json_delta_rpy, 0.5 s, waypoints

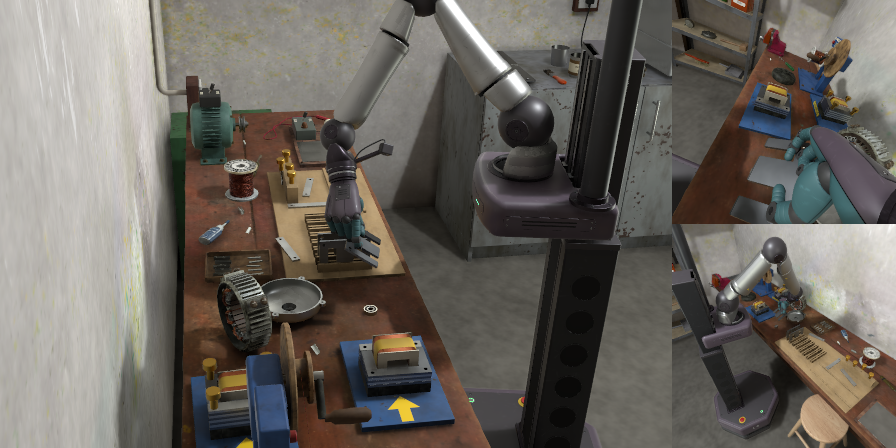R 400 114 149, -24 1 -97, 6 100 -1, 22, tips 18 21 107, 18 70 109, 7 46 63, -11 43 56, -22 42 51. Base. Camera 387 1650 994, 4 -89 -46, -100 -5 2

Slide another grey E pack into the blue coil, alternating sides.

{"arm": {"position": {"x": -24.5, "y": 85.5, "z": -0.4}, "rotation": {"roll": 0.4, "pitch": 0.0, "yaw": -37.8}, "grip": 0.06, "thumb": {"thumb_x": 1.5, "thumb_y": 20.5, "thumb_z": -8.5}, "index": {"index_x": 2.6, "index_y": -19.8, "index_z": -10.3}, "middle": {"middle_x": 0.0, "middle_y": 0.0, "middle_z": -0.1}, "ring": {"ring_x": -0.2, "ring_y": 0.2, "ring_z": -0.2}, "little": {"little_x": 0.4, "little_y": 0.0, "little_z": -0.1}}, "base": {"forward": 0.1, "left": -0.1, "turn_left": 0.0}}
